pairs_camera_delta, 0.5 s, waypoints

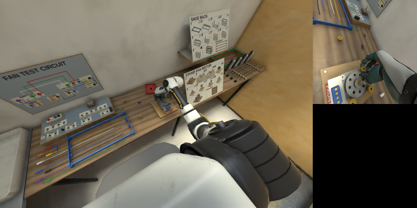R 24 -37 833, 1 58 81, -95 -24 19, 7, tips 13 37 123, 27 62 125, 4 56 123, -9 40 60, -21 40 55. Base. Head -29 55. Camera 1553, 0 -57 -82

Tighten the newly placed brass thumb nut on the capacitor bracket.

position x=-4 y=+1 z=-2 rotation rx=+0.7 ry=+21.2 rz=+30.6 grip=-7 thumb thumb_x=+4 thumb_y=-2 thumb_z=+1 index index_x=-4 index_y=-3 index_z=+0 middle middle_x=+3 middle_y=+4 middle_z=+1 ring ring_x=-1 ring_y=+1 ring_z=-4 little little_x=+0 little_y=+1 little_z=-3 | base forward=+0 left=+0 turn_left=+0.0
